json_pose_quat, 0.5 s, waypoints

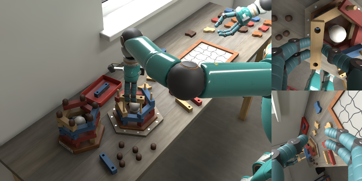R 489 -165 198, 56 66 -51, -33 -39 -86, 28, tips 0 -23 146, 12 22 147, -12 22 147. L 466 427 170, 0 2 -100, 59 -81 -1, 14, tips 0 15 144, 12 -16 146, -12 -16 146. Base. Camera -150 1027 924, 54 -54 -65, -71 -70 0
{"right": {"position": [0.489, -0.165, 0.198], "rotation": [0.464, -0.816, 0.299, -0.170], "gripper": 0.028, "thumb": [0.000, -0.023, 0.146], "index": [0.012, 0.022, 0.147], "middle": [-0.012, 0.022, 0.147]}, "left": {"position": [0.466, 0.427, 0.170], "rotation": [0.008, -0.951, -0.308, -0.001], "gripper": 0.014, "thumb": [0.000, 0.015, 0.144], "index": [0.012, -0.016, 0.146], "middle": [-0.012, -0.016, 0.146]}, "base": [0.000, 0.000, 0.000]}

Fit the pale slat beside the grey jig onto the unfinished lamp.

{"right": {"position": [0.489, -0.166, 0.197], "thumb": [0.000, -0.023, 0.145]}, "left": {"position": [0.468, 0.426, 0.165], "rotation": [0.008, -0.952, -0.307, -0.002], "gripper": 0.000, "thumb": [0.000, -0.006, 0.134], "index": [0.012, 0.000, 0.139], "middle": [-0.012, 0.001, 0.139]}}
